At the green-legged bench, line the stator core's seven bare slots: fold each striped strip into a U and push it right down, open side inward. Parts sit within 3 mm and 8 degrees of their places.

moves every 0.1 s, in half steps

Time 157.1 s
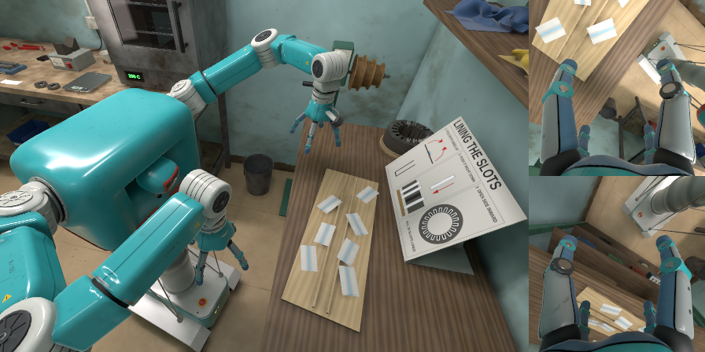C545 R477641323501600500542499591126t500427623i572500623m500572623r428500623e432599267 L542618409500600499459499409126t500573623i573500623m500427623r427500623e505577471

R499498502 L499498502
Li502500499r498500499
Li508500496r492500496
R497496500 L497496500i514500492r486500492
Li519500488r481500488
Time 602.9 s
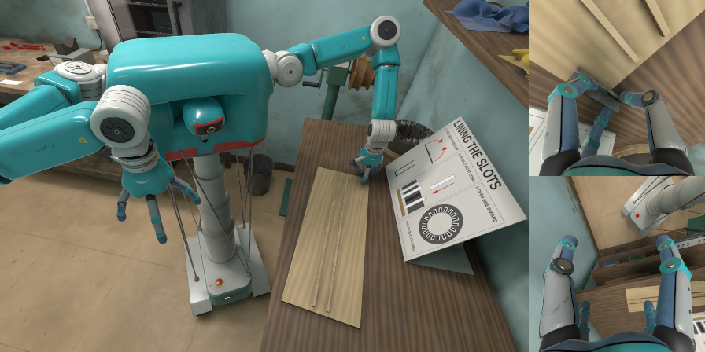C545 R451606329501600500595500531126t500427623i572500623m500572623r428500623e382575324 L602670426509599514405505529018t500515623i541500623m500483623r399500604e592565469

Lt500496502m500503500
Lm500503499
Lt500501500m500504499
Lt500506499m500503498
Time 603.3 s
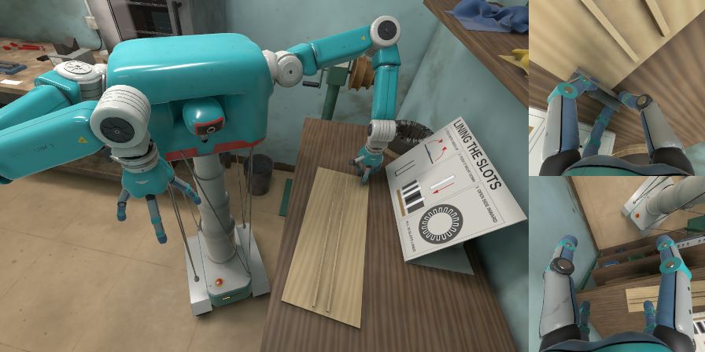C545 R451606329501600500595500531126t500427623i572500623m500572623r428500623e382575324 L602670426509599514405505529014t500513625i541500623m500485624r399500604e592565469

hold
Lt500506498
Lt500500498m500500499
hold
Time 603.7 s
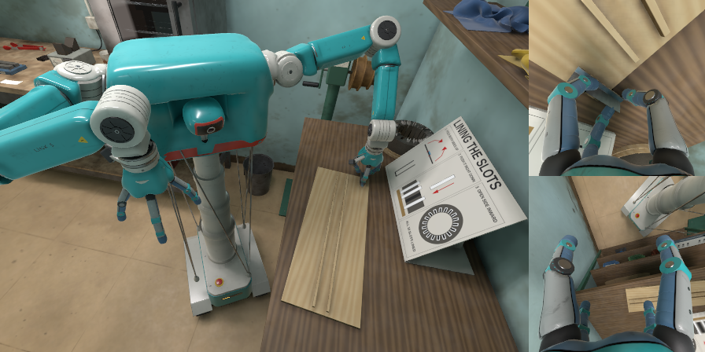C545 R451606329501600500595500531126t500427623i572500623m500572623r428500623e382575324 L602670426509599514405505529020t500519623i541500623m500486622r399500604e592565469

hold
hold
hold
Lt500497500m500500501
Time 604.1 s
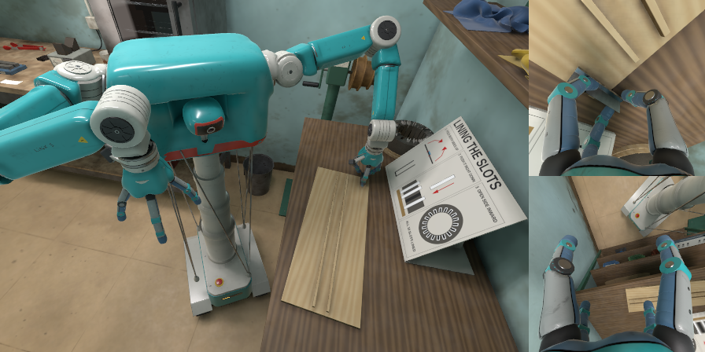C545 R451606329501600500595500531126t500427623i572500623m500572623r428500623e382575324 L602670426509599514405505529019t500518623i541500623m500485622r399500604e592565469

hold
Lm500501501
Lm500502501
Lt500498500m500503500
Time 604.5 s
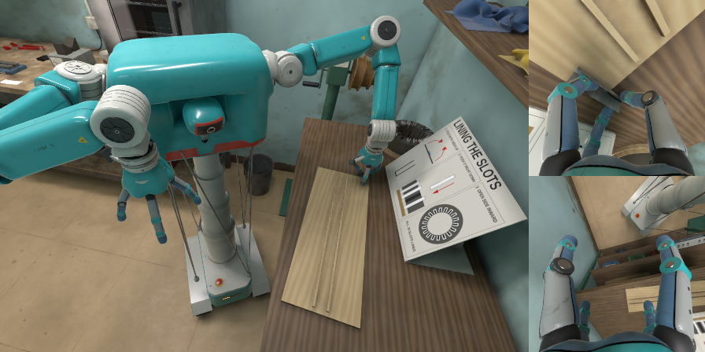C545 R451606329501600500595500531126t500427623i572500623m500572623r428500623e382575324 L602670426509599514405505529018t500515623i541500623m500485624r399500604e592565469

Lt500498501m500503499
Lt500498501m500503498
Lm500500499
Lm500498499
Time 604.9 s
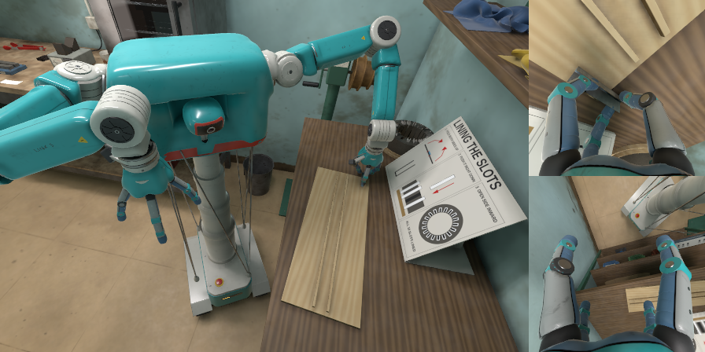C545 R451606329501600500595500531126t500427623i572500623m500572623r428500623e382575324 L602670426509599514405505529015t500514624i541500623m500486623r399500604e592565469

Lt500500498m500496499
Lt500501497
Lt500503498m500499500
Lt500502498m500501500
